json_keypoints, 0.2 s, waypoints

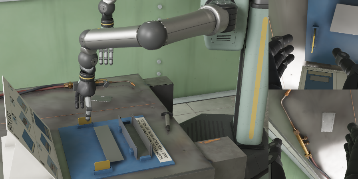R 559 -3 654, 0 0 -100, 0 100 0, 126, tips 0 -75 145, 23 74 147, 0 74 147, -23 74 147. L 604 344 543, 12 -3 -99, -42 90 -8, 79, tips 0 49 145, 23 -48 147, 0 -48 147, -23 -48 147. Base. Camera 238 1800 1330, 10 -90 -42, -99 -11 -1
{"right": {"points": [558.9, -2.5, 774.1, 558.7, -75.8, 654.2, 558.7, 70.3, 654.0], "thumb": [0.0, -75.3, 145.1], "index": [23.0, 73.6, 146.7], "middle": [0.0, 73.6, 146.7], "ring": [-23.0, 73.6, 146.7]}, "left": {"points": [589.3, 347.9, 661.6, 582.9, 388.8, 538.6, 624.4, 299.2, 546.5], "thumb": [0.0, 49.0, 144.7], "index": [23.0, -47.8, 146.6], "middle": [0.0, -47.8, 146.6], "ring": [-23.0, -47.8, 146.8]}, "base": [0.0, 0.0, 0.000]}

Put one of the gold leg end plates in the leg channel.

{"right": {"points": [558.8, -2.6, 773.6, 558.6, -75.8, 653.7, 558.7, 70.3, 653.5]}, "left": {"points": [595.0, 345.4, 662.2, 591.3, 387.3, 539.3, 628.9, 295.5, 547.1], "thumb": [0.0, 49.2, 144.9], "index": [23.0, -48.2, 146.6], "middle": [0.0, -48.2, 146.6], "ring": [-23.0, -48.1, 146.8]}}
